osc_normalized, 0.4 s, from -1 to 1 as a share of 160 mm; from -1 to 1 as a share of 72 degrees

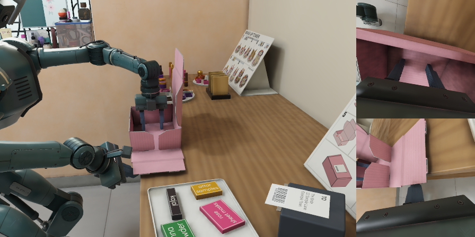R 426 -286 793, 60 48 -63, 11 -84 -54, 0. L 523 -11 815, 0 0 -100, 99 -10 0, 54. Base. Camera 395 -1077 1259, 19 91 -36, 98 -22 -3

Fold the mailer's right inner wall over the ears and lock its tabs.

[0.035, 0.063, 0.382, -0.024, 0.010, -0.004, 1.00, 0.000, 0.000, 0.000, 0.000, 0.000, 0.000, 0.00, 0.000, 0.000, 0.000]
